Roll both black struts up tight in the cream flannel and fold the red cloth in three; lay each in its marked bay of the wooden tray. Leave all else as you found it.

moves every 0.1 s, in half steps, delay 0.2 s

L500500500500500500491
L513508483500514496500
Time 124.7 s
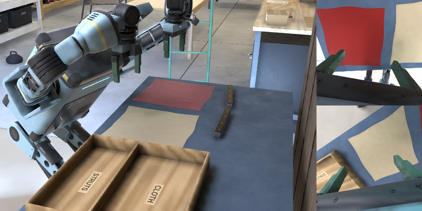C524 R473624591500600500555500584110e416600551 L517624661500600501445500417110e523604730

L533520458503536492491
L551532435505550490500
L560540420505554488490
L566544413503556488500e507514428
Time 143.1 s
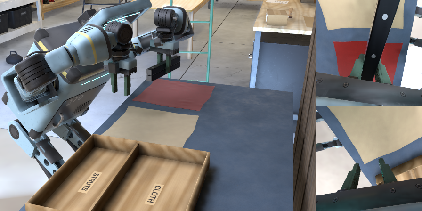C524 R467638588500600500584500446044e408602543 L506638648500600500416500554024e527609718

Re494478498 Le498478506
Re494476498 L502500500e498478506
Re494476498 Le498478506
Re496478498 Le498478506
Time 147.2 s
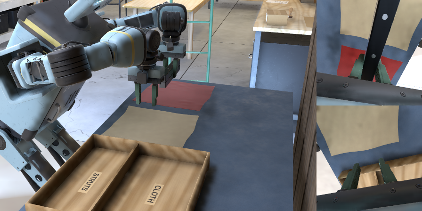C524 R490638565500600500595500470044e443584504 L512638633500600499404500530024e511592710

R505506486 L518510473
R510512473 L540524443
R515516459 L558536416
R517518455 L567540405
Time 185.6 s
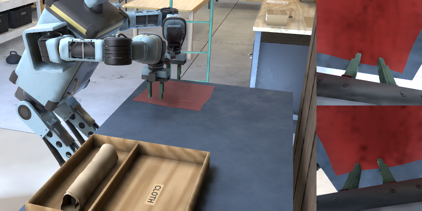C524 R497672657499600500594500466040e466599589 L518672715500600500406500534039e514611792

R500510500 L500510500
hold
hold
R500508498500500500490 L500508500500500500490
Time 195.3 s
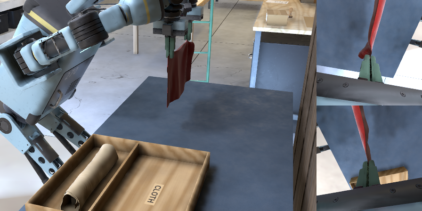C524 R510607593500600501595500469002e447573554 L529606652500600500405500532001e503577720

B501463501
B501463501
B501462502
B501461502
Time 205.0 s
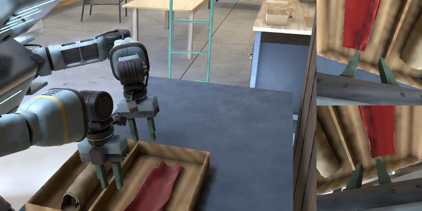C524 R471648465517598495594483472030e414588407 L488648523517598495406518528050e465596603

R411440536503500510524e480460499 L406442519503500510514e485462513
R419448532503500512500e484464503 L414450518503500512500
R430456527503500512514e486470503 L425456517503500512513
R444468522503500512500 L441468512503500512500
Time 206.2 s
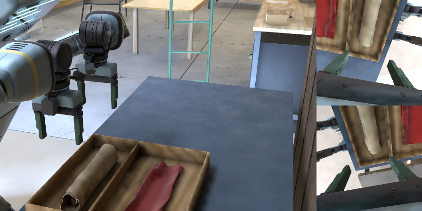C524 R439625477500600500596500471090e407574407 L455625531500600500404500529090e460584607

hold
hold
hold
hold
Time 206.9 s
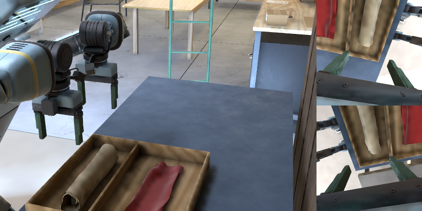C524 R439625477500600500596500471090e407575407 L455625531500600500404500529090e460584607

done
